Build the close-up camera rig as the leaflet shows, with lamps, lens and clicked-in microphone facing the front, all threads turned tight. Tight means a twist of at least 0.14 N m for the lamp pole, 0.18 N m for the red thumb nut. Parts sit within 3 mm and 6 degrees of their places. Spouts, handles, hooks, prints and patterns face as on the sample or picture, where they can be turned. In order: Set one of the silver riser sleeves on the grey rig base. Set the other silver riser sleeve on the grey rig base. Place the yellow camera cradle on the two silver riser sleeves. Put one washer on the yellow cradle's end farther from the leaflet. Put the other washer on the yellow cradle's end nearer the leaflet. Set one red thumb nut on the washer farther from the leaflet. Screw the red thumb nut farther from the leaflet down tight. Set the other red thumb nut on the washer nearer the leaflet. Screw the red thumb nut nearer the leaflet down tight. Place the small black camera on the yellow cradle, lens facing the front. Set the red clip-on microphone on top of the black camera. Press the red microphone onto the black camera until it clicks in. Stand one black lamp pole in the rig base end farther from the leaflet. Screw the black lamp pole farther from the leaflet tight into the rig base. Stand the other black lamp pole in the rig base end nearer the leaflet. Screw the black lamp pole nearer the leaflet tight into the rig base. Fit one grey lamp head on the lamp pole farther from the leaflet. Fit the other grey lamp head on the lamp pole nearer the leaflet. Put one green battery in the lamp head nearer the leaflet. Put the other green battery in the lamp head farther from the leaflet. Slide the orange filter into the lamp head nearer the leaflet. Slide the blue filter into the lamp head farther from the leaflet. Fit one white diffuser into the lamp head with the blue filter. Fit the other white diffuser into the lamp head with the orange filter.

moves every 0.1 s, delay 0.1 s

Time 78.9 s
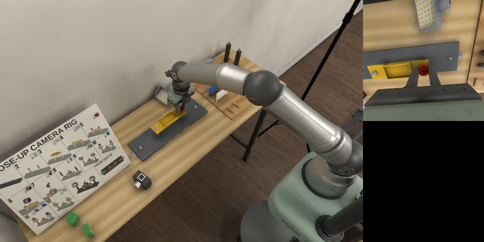C555 R502746436500600499587501550025e558647378

R500500500500554500500
R500500500500554500500
R500500501500553500500e490510487
R500500501500553500500
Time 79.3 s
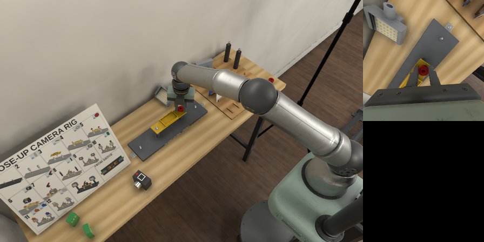C555 R502746436499600500595501470025e554650373

R500500501500554499500
R500500501500554499500
R500500501500553500500
R500500501500553500500
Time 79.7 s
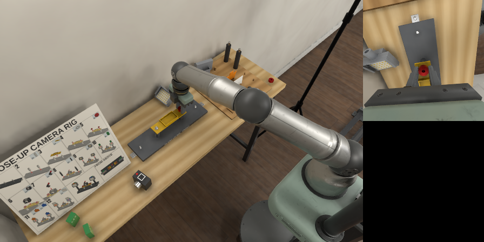C555 R501746436499600500543500410025e551654368

R500500501500553500500e491513489
R500500501500554499500
R500500501500550499500
R500500501501531500500
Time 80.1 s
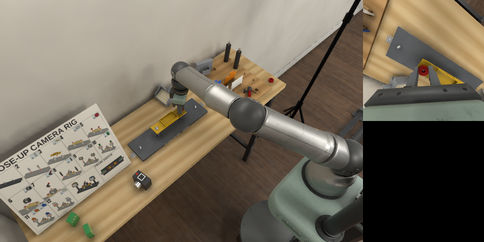C555 R501746437500600500465500406025e548659364

hold
hold
hold
R500500501500500500510
hold
